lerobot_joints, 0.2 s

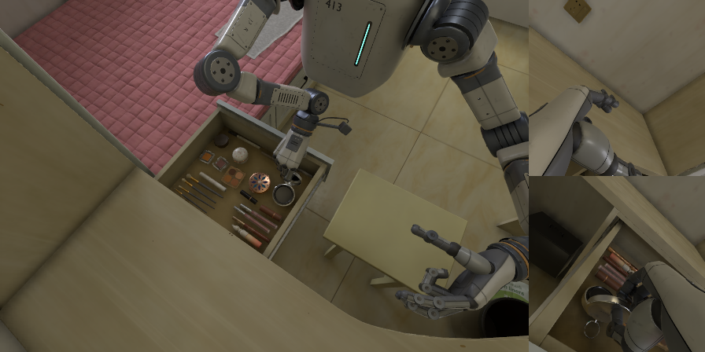R joints 80 0 -135 124 -161 98 -39, 312 15 694, 21 2 -98, 98 7 21, 0, tips 17 38 106, 20 52 107, 7 45 63, -10 42 56, -22 42 51. L joints -7 51 27 92 126 -60 18, 440 314 953, 20 -98 -7, -98 -20 1, 92, tips 15 6 125, 24 -100 125, 7 -101 126, -10 -40 66, -22 -39 60. Torso joints 460. Camera 596 163 1398, -31 -27 -91, -56 82 -6
{"right_j1.pos": 80.3, "right_j2.pos": -0.2, "right_j3.pos": -135.3, "right_j4.pos": 123.6, "right_j5.pos": -160.7, "right_j6.pos": 97.8, "right_j7.pos": -39.1, "right_grip.pos": 0, "right_thumb_x.pos": 17.4, "right_thumb_y.pos": 37.7, "right_thumb_z.pos": 105.8, "right_index_x.pos": 19.7, "right_index_y.pos": 52.3, "right_index_z.pos": 107.3, "right_middle_x.pos": 6.6, "right_middle_y.pos": 45.5, "right_middle_z.pos": 62.6, "right_ring_x.pos": -10.0, "right_ring_y.pos": 42.5, "right_ring_z.pos": 56.0, "right_little_x.pos": -21.9, "right_little_y.pos": 41.7, "right_little_z.pos": 50.8, "left_j1.pos": -7.1, "left_j2.pos": 50.6, "left_j3.pos": 27.4, "left_j4.pos": 92.0, "left_j5.pos": 126.4, "left_j6.pos": -59.6, "left_j7.pos": 18.3, "left_grip.pos": 96, "left_thumb_x.pos": 15.2, "left_thumb_y.pos": 6.4, "left_thumb_z.pos": 124.5, "left_index_x.pos": 23.6, "left_index_y.pos": -100.3, "left_index_z.pos": 125.1, "left_middle_x.pos": 6.7, "left_middle_y.pos": -100.6, "left_middle_z.pos": 125.6, "left_ring_x.pos": -9.9, "left_ring_y.pos": -40.4, "left_ring_z.pos": 65.9, "left_little_x.pos": -21.6, "left_little_y.pos": -39.3, "left_little_z.pos": 59.6, "t1.pos": 460.2}

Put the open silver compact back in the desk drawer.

{"right_j1.pos": 79.7, "right_j2.pos": -0.4, "right_j3.pos": -136.1, "right_j4.pos": 121.9, "right_j5.pos": -161.3, "right_j6.pos": 96.7, "right_j7.pos": -39.1, "right_grip.pos": 0, "right_thumb_x.pos": 19.9, "right_thumb_y.pos": 48.6, "right_thumb_z.pos": 99.7, "right_index_x.pos": 21.1, "right_index_y.pos": 42.7, "right_index_z.pos": 100.9, "right_middle_x.pos": 6.6, "right_middle_y.pos": 45.6, "right_middle_z.pos": 62.7, "right_ring_x.pos": -10.1, "right_ring_y.pos": 42.7, "right_ring_z.pos": 56.0, "right_little_x.pos": -21.5, "right_little_y.pos": 41.7, "right_little_z.pos": 50.7, "left_j1.pos": -7.0, "left_j2.pos": 50.6, "left_j3.pos": 27.4, "left_j4.pos": 92.0, "left_j5.pos": 126.4, "left_j6.pos": -59.6, "left_j7.pos": 18.3, "left_grip.pos": 96, "left_thumb_x.pos": 15.2, "left_thumb_y.pos": 6.3, "left_thumb_z.pos": 124.6, "left_index_x.pos": 23.8, "left_index_y.pos": -100.5, "left_index_z.pos": 124.8, "left_middle_x.pos": 6.7, "left_middle_y.pos": -100.5, "left_middle_z.pos": 125.6, "left_ring_x.pos": -10.0, "left_ring_y.pos": -40.5, "left_ring_z.pos": 65.1, "left_little_x.pos": -21.6, "left_little_y.pos": -39.4, "left_little_z.pos": 59.7, "t1.pos": 460.2}
